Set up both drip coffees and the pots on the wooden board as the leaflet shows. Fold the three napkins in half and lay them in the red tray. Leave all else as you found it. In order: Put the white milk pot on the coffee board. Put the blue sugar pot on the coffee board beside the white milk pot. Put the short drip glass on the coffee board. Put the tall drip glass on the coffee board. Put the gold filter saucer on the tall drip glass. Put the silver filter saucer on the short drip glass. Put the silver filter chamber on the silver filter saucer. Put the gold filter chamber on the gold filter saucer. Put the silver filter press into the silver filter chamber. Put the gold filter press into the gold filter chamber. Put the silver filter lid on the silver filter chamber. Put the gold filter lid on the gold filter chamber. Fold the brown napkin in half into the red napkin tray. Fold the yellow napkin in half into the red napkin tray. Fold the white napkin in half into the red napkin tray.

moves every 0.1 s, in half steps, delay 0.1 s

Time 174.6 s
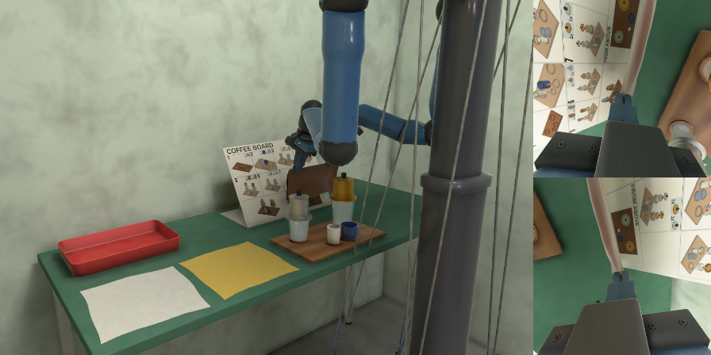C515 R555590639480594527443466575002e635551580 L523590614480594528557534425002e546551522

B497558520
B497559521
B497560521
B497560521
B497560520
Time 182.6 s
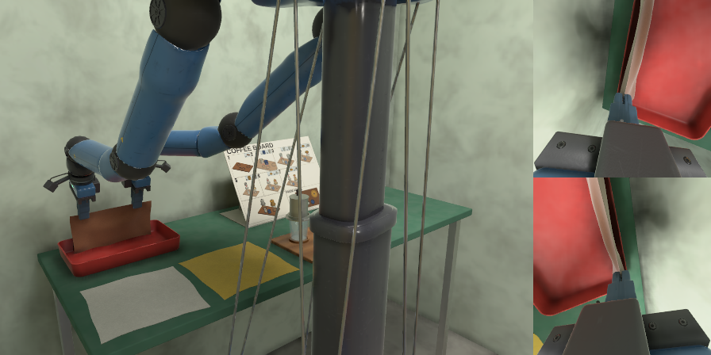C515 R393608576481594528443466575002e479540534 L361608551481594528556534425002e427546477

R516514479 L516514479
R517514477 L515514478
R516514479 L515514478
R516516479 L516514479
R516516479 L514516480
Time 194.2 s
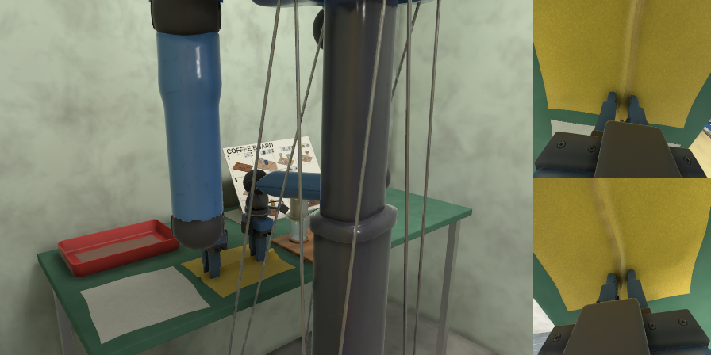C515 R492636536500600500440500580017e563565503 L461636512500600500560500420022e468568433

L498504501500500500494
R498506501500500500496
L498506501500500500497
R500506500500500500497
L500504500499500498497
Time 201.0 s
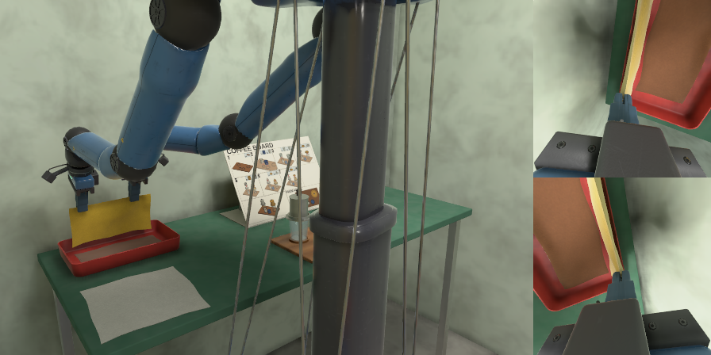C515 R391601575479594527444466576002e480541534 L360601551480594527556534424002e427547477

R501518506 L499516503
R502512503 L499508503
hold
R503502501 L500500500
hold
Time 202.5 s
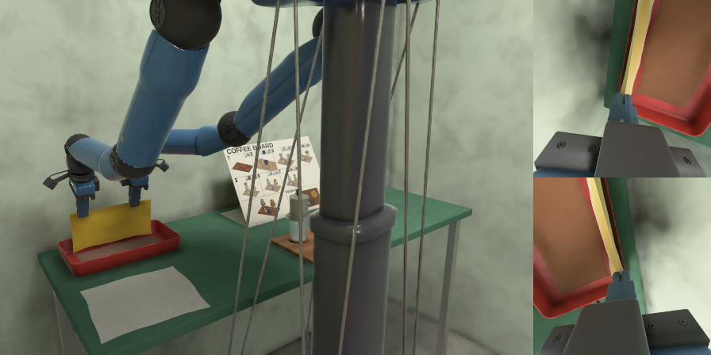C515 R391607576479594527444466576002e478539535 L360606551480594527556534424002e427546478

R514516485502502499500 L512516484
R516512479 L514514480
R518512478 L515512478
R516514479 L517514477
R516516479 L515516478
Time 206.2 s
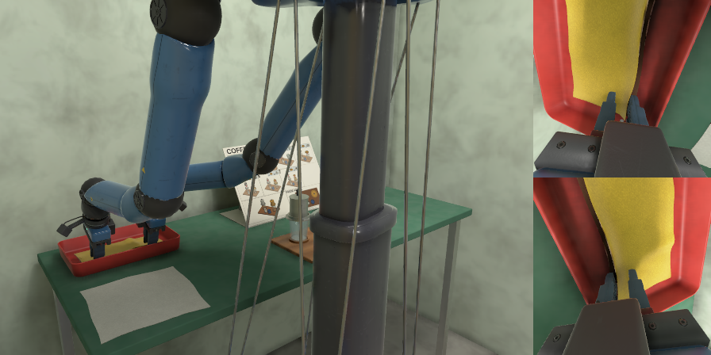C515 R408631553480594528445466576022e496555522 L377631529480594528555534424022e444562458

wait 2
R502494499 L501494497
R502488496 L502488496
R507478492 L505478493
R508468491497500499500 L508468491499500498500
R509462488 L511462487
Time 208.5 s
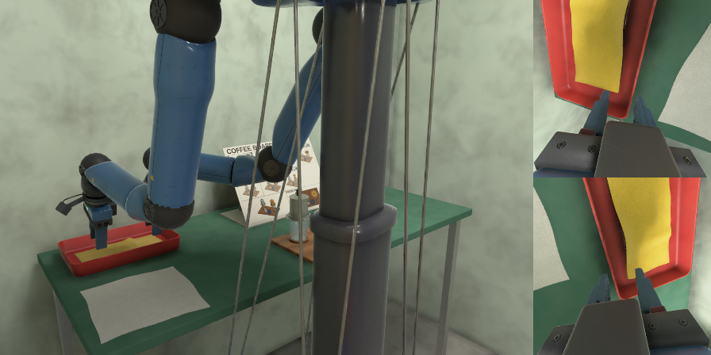C515 R415615544482596523444470578041e504560518 L383615520483596524556529422040e451565451

R526504448493502495500 L522504450493502495500
R532504440492502493500 L527504443490502494500
R533504433489502493500 L532506435489502493500
R534506432489502493500 L534506432489500493500
R533506430489502493500 L532506431489502493500
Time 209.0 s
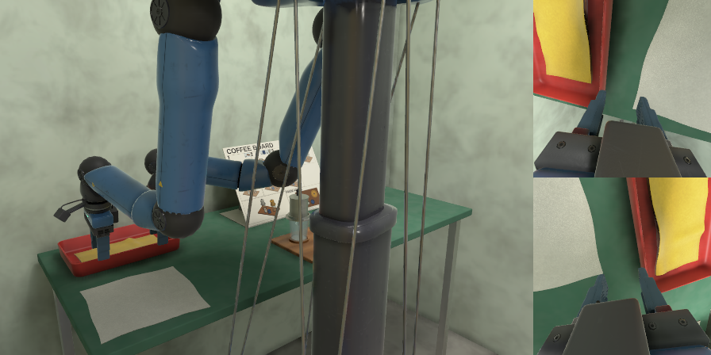C515 R422616529488598517444479581050e509562515 L390616506488598517556521420050e457567444

R533506430489500493500 L532506431489502493500
R533506430489500493500 L532506431489502493500
R534506432488502491500 L532508431488502491500
R536510431488502491500 L533512433488502491500
R532518435489502493500 L530522439489502493500
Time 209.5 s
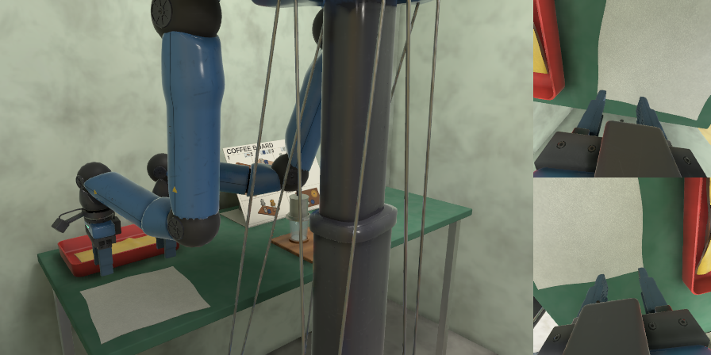C515 R433618508496600506445493583050e514564511 L399618485496600506555507417050e465568436

R529530442489502493500 L525532447490502494500
R522540455 L518540459494500497500
R515544470 L514544471
R510542481 L508542482
R505538488 L506536490
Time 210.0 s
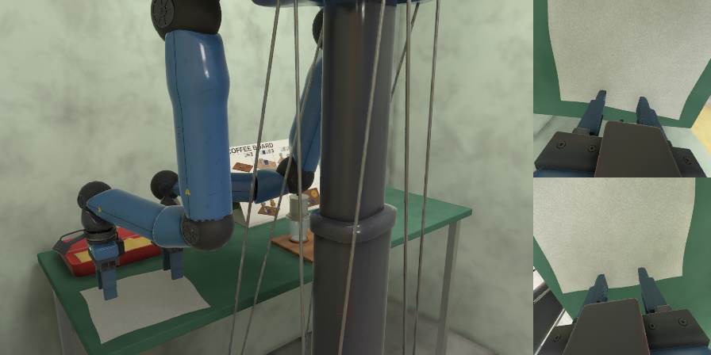C515 R439628496500600500445500584050e517565509 L405628473500600500555500416050e473568431

R503532494 L501528495
R502524496 L501524495
R501516497 L501516497
R501510497 L502508499
L500502500
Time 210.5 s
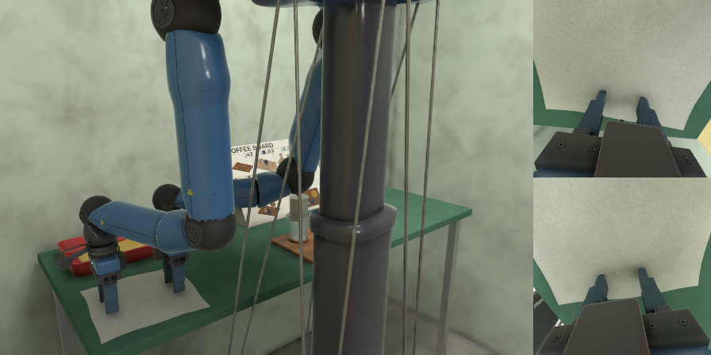C515 R440635494500600500445500584050e518565509 L406635472500600500555500416050e474568431

R500500500
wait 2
R500500500 L500500500
R500504500 L500502500
R500508500
R500508500 L500502500
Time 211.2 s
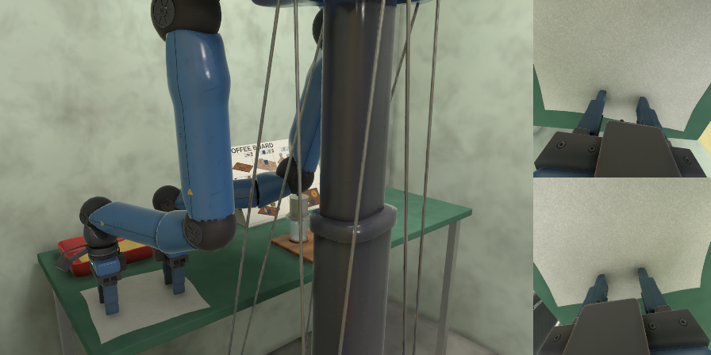C515 R439636494500600500445500584050e517565508 L406635472500600500555500416050e474568431

R500508500
L500502500
hold
R500506500
L498502501
L500502500
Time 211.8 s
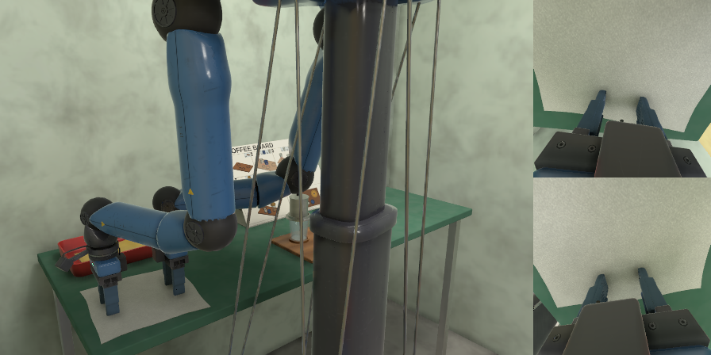C515 R439636494500600500445500584050e517565508 L406636472500600500555500416050e474568431

hold
hold
hold
R500506500500500500492 L498500501499500498492
hold
L498500501500500500500
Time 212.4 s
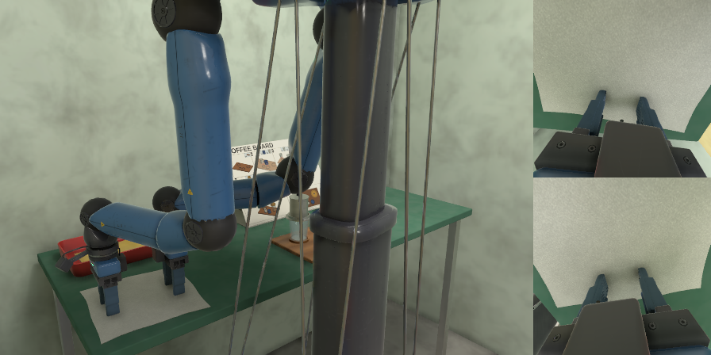C515 R439636494500600500445500584050e517565508 L406636472500600500555499416050e473568431

hold
R501506502500500500492
L499500498500500500492
R503506501500500500492
L500500500500500500492
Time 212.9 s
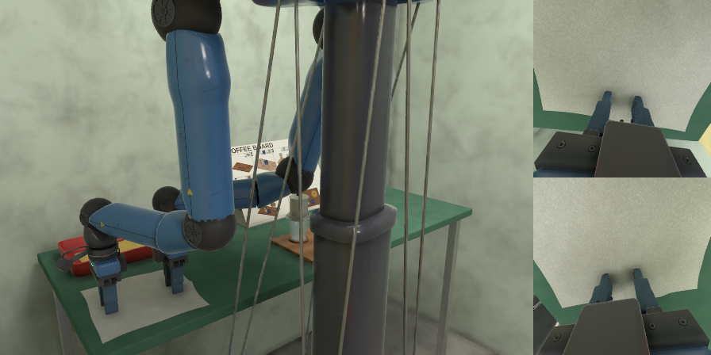C515 R439636494500600500445500584030e517565508 L406636472500600500555500416034e473568431

R503506501500500500492
L500500500500500500492
R501508502500500500492
L500500500500500500492
R503506501500500500493
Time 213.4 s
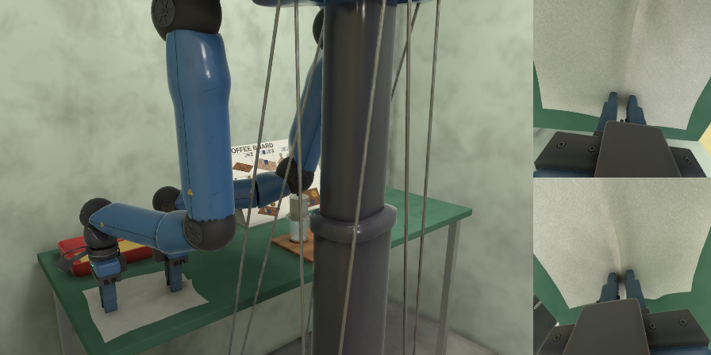C515 R439636494500600500445500584016e517565508 L406636472500600500555500416012e474568431

L498500501500500500496
R501506502499500498497
L498502501500500500497
R503508501500500500497 L500502500
L500502500
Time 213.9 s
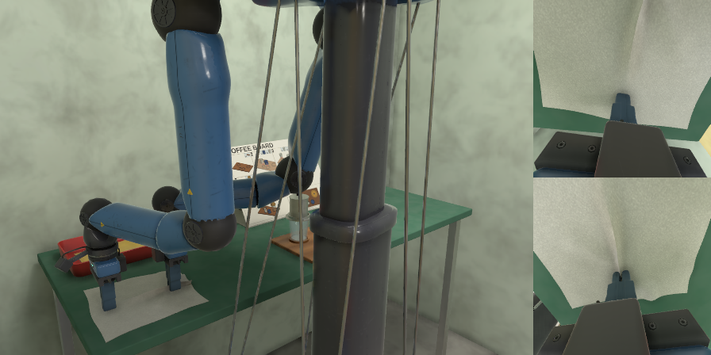C515 R439636494500600499445501584002e517565508 L406636472500600500555500416000e473568431

R503506501
L500504500
R503508501
hold
L500502500
hold
L500504500
hold
hold
L500502500
hold
L500504500
hold
hold
L500502500
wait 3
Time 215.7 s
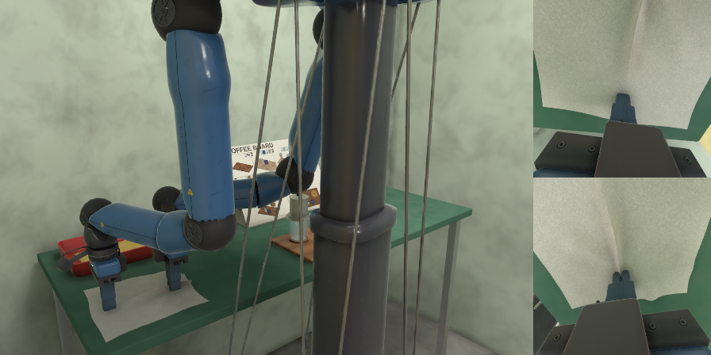C515 R439636494500600500445500584002e517565508 L406636472500600500555500416000e474568431

L499496503500500500540
L500494504500500500540
L500496504500500500540
L501498502500500500540
L501500502500500500540
L500500500499500498527
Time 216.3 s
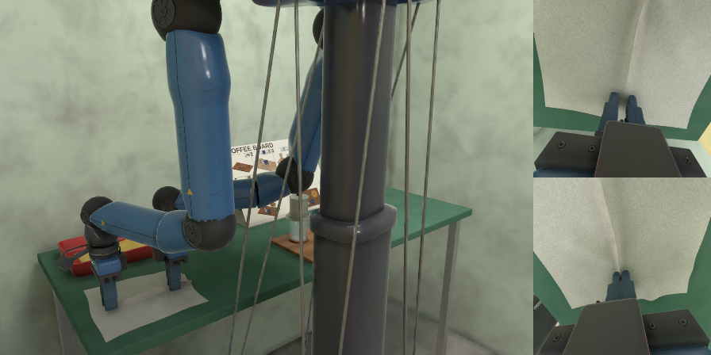C515 R439636494500600500445500584002e517565508 L406635472500600500555500416023e474568431

L498504501
L498506501
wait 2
L500502500
hold
L500504500
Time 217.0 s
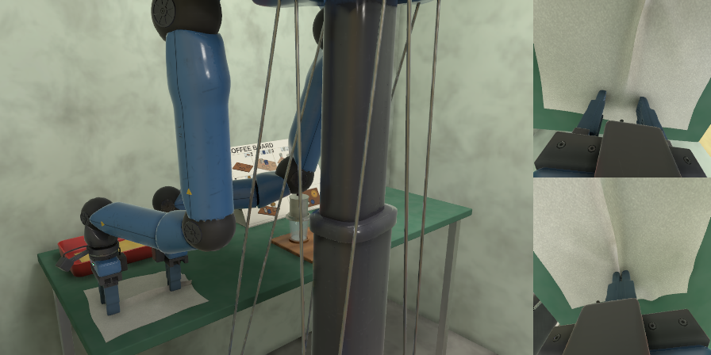C515 R439636494500600500445500584002e517565508 L406636473500600499555499416050e473568431

hold
hold
L500506500
hold
hold
L500504500
hold
hold
L500506500
hold
hold
L500504500
hold
hold
L500506500
hold
hold
hold
hold
L500508500
hold
L500506500
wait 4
L500508500500500500492
hold
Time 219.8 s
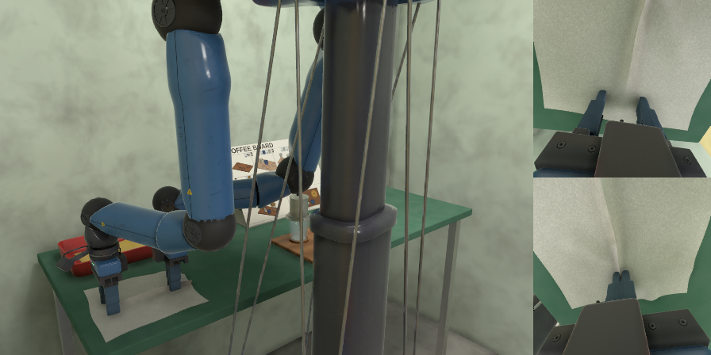C515 R439636494500600500445500584002e517565508 L406636473500600500555500416050e473568431

L500506500
L500506500499500498492
hold
L500506500500500500492
hold
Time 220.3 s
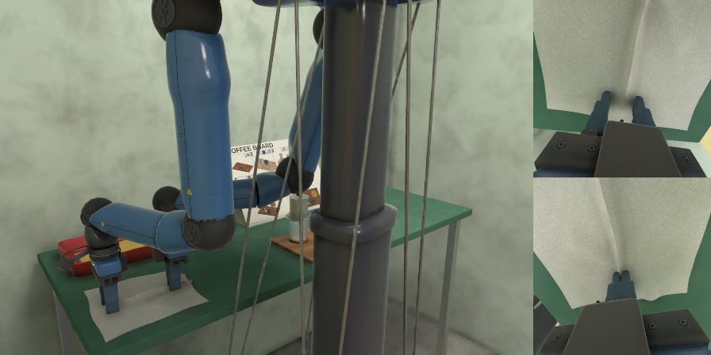C515 R439636494500600499445500584002e517565508 L406636473500600500555500416037e473568431

L502506499499500498492
hold
L500506500500500500492
hold
L501506497499500498493
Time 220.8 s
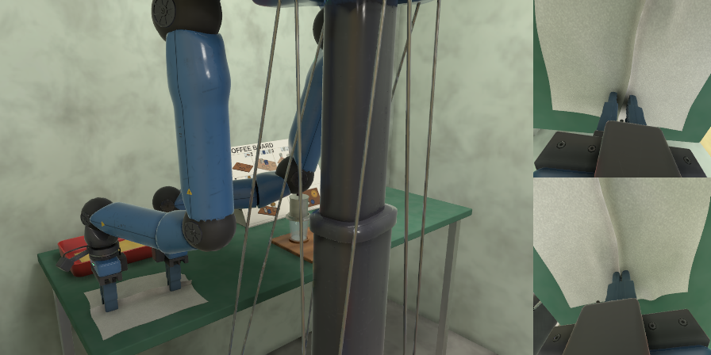C515 R439636494500600500445500584002e517565508 L406636473500600500555500416017e473568431

hold
L500506500500500500496
hold
L501506497499500498497
hold
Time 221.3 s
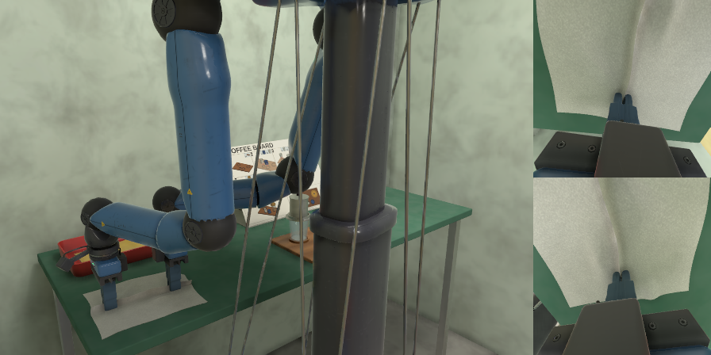C515 R439636494500600500445500584002e517565508 L406636473500600500555500416003e473568431

hold
L500506500498500501500
hold
hold
hold
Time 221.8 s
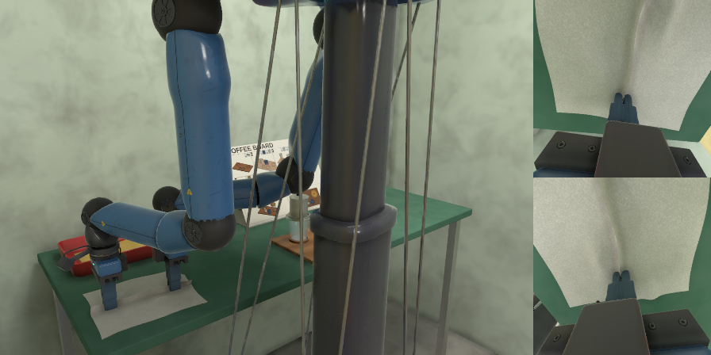C515 R439636494500600500445500584002e517565508 L406636473499600499555500416002e473568431

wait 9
L502504499
hold
hold
R503504501 L500500500
R503498501 L500494500
R503486501 L500482500
R500472500501500502500 L500470500502500499500
R500458500503500501500 L500458500503500501500
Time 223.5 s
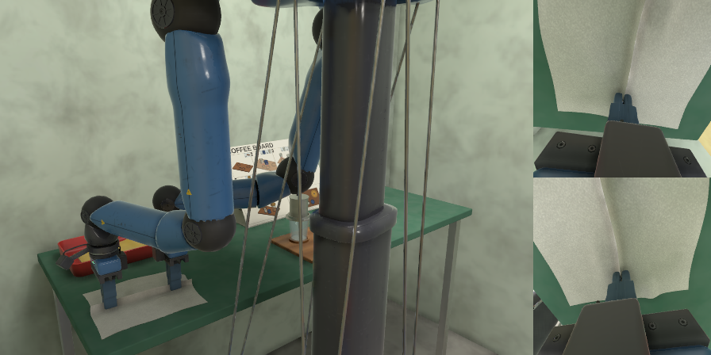C515 R440635494500600499445501584002e518565509 L406634473500600499555500416002e474568431

R502448499 L502448499
R502440499503500501500 L502440499501500502500
R500434500 L500434500
R498432501503500501500 L498432501503500501500
R497432506503500501500 L496432505504500502500
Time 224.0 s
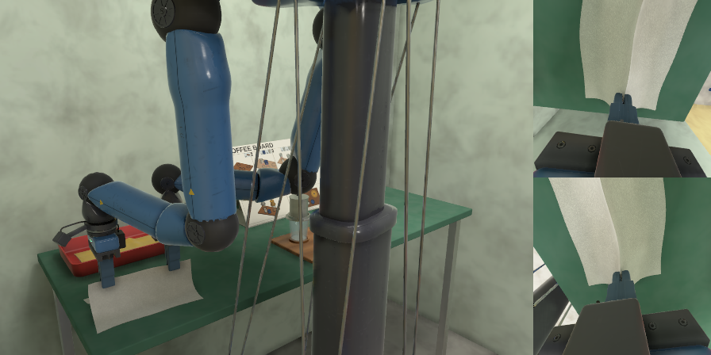C515 R440622494499600501445498584002e519565508 L406621473499600501555502416002e474568430

R489436518506500503500 L491436517506500503500
R483444531511498507500 L483442531510498506500
R476452542514498508500 L477452541512498509500
R472458551515498510500 L472460548515498510500
R469464555515498510500 L470464552517498509500
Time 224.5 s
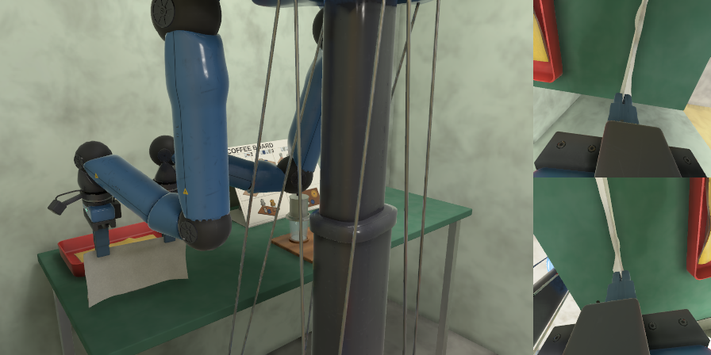C515 R437605499494600507445491583002e516565508 L403604477494600507555509417002e471568433

R470468556517498509500 L471466554517496509500
R468470557515498510500 L472470555515498510500
R469474559512496509500 L472476555512498509500
R470480561510496506500 L471480558508496507500
R468486565506498503500 L470486561505498504500
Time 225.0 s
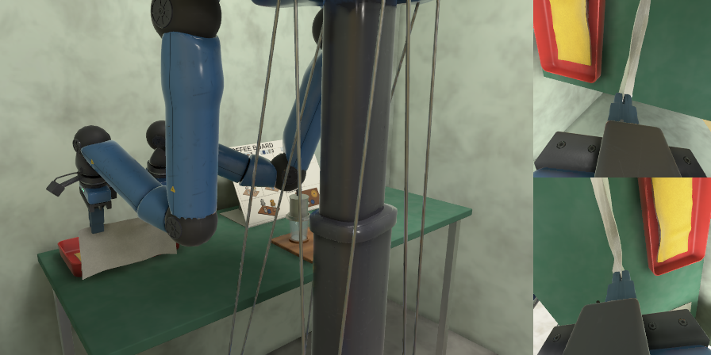C515 R427595516485597521444474579002e512563510 L394594493485596522555527421002e463568438

R468490565504498502500 L470490561504498502500
R468494565504498502500 L471494563504496502500
R468496565504498502500 L471496563504496502500
R471496565504496502500 L470496561504498502500
R470496564505496504500 L470496561504498502500
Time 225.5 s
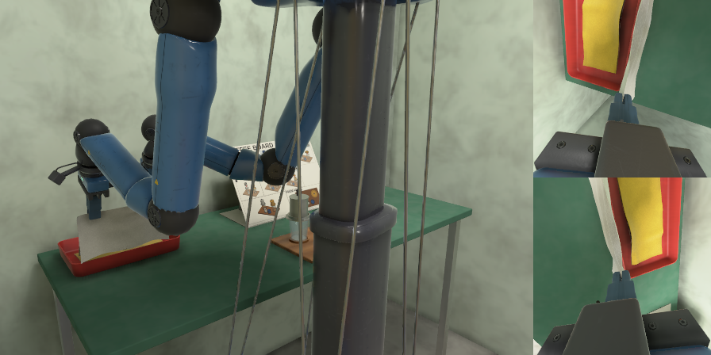C515 R418592534482595525443469576002e505561515 L386592510481595524557531424002e453566447

R467498563 L470498561504498502500
R467500563 L468498560504498502500
R467500563501498502500 L466500561
R466500561 L466502561
R465502559501500502500 L465502559
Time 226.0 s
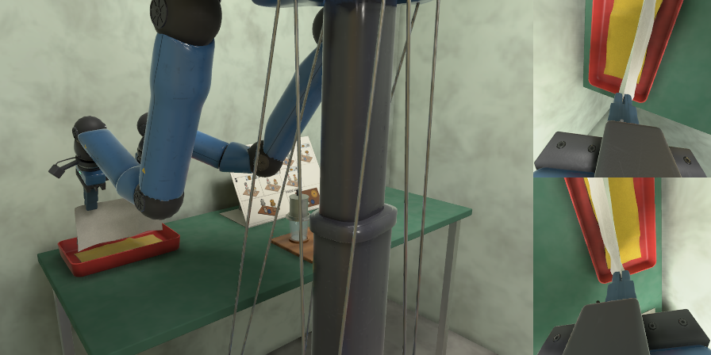C515 R409592551480594526442467574002e497556521 L377591527479594527558534426002e443562458

R463502560 L465502559
R462502559 L465502559
R464506558 L464506558
R466512554 L466512554
R472520544 L472522544
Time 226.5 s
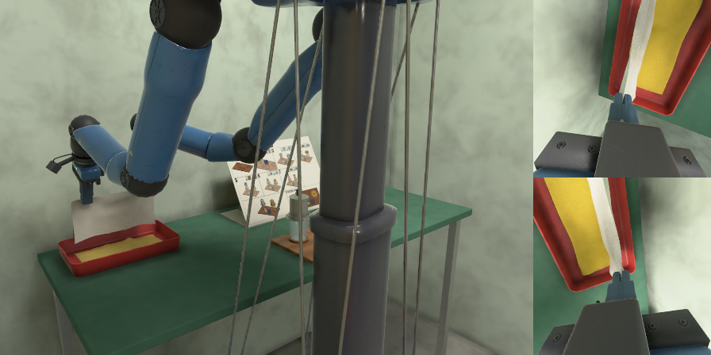C515 R399593568479594527442466574002e487548529 L367593544479594526558534426002e433553471

R480530533 L480530533
R487534521 L487534521
R491532512 L491532512
R495528507 L494526506
R496520505 L498522504
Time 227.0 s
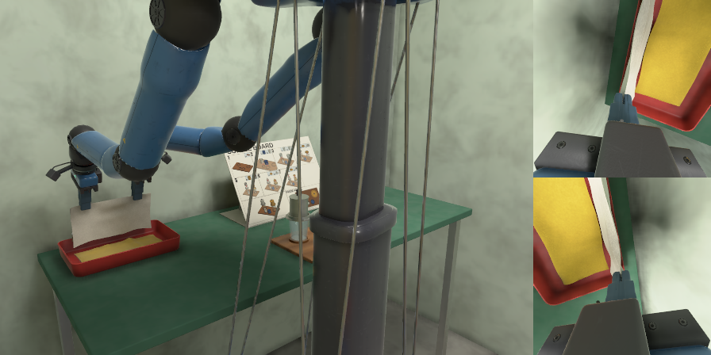C515 R394600576479594527442466574002e481542534 L362600552479594526558534426002e428547478

R498514504 L498516504
R499508503 L499508503
hold
L500500500
hold
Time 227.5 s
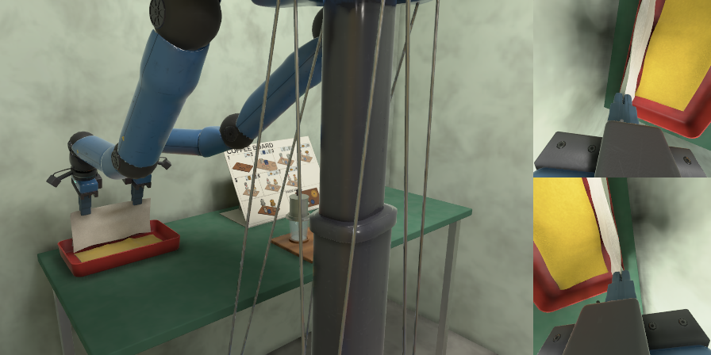C515 R393605577479594527442466574002e480541535 L361605553479594527558534426002e427546478

hold
hold
hold
R499500498
hold
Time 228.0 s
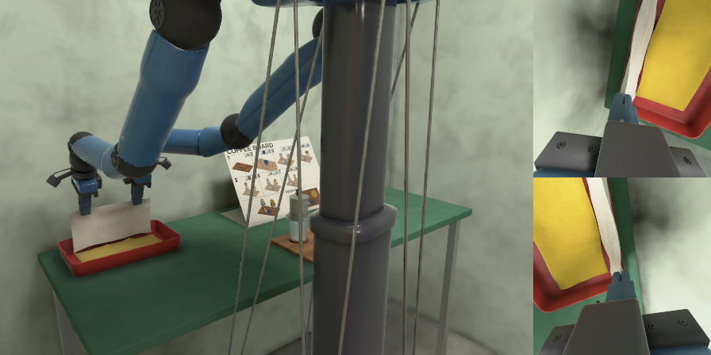C515 R393605577479594527442466574002e480541535 L361605553479594527558534426002e427546479

hold
hold
hold
hold
R502502499 L502502499
R503506498 L502506496
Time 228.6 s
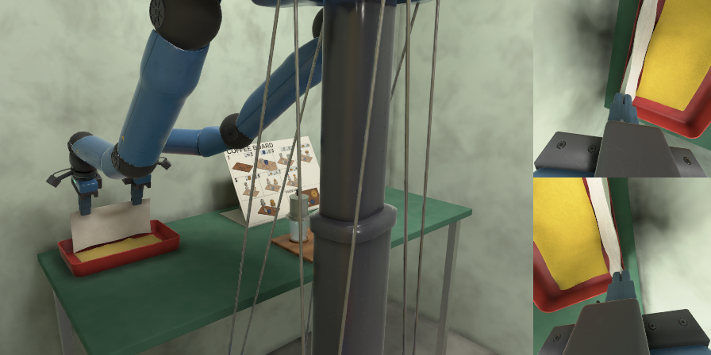C515 R393605577479594527442466574002e480541535 L361605553479594527558534426002e427546479

R506512494 L508512493
R510516490 L510514490
R513514483 L513514483
R516512479 L516512479
R518512478 L516514479
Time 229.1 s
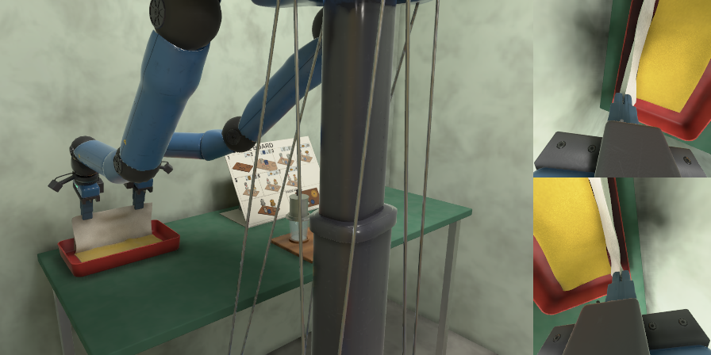C515 R395608575479594527442466574002e482543533 L363608551479594527558534426002e429549476

R516514479 L516514479
R514516480 L516516479
R514516480 L514518480
R514518480502500499500 L514518480
R512520481 L514518480
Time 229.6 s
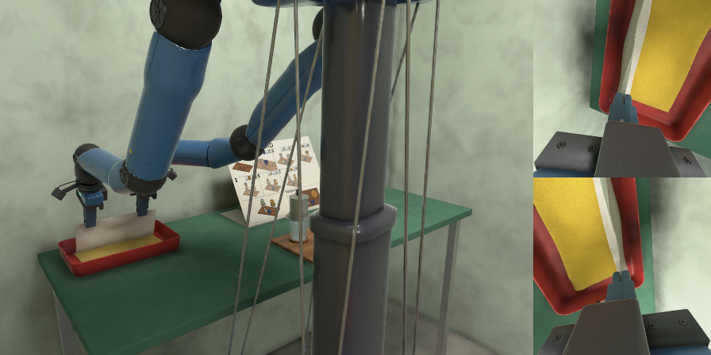C515 R399612569479594527442466574002e487548530 L367612545479594527558534426002e434554471

R513520483 L513520483
R513518483 L513520483
R513520483 L513520483502498499500
R513522483 L513522483
R513520483 L513522483500500500500
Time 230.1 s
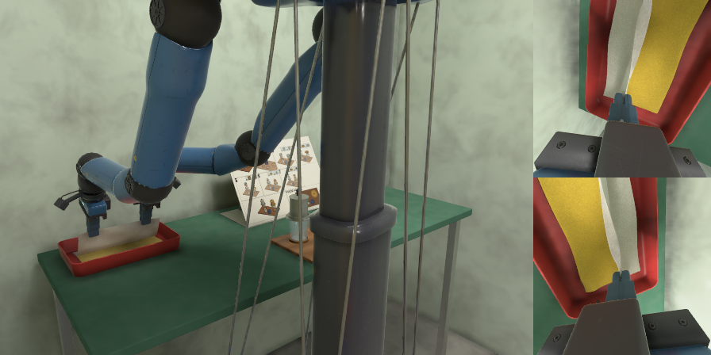C515 R403618564479594527442466574002e491552527 L371618540479594527558534426002e438557466

R513520483 L512520484
R512520484 L513520483
R511520482500498500500 L513520483
R513522483 L513522483
R513520483 L512520484
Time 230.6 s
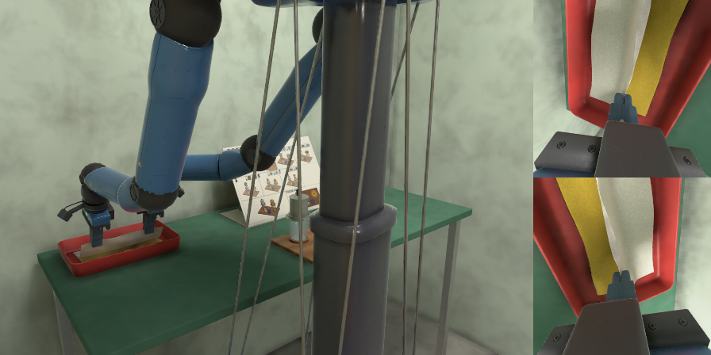C515 R406623560479594527442466574002e494554525 L374623536479594527558534426002e441560462

R512518484 L512520484
R513520486 L512520484
R511518487 L511516487
R507512489 L508512491
R505506493 L505508493
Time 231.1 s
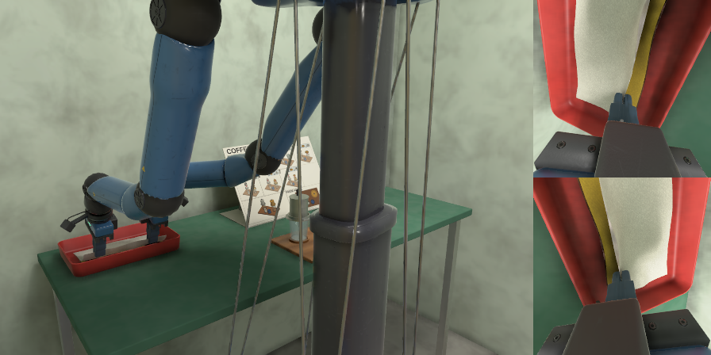C515 R409629556479594527442466574002e498556523 L378629532479594527558534426002e444562459

R502504496 L502504496
hold
hold
hold
R500500500500500500520 L502500499500500500520
hold
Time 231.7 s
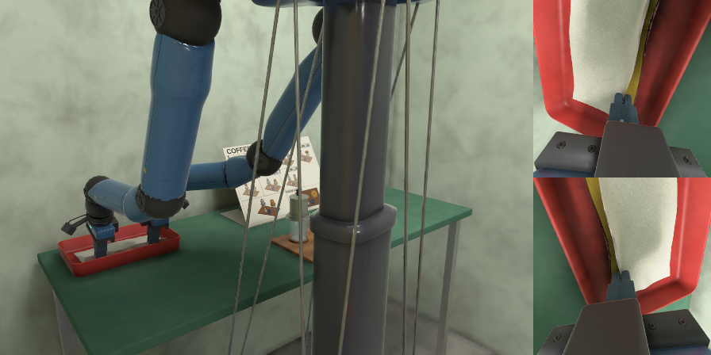C515 R410631555479594527442466574002e498557522 L378631531479594527558534426002e445562458

hold
hold
hold
hold
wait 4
R502496499 L500496500
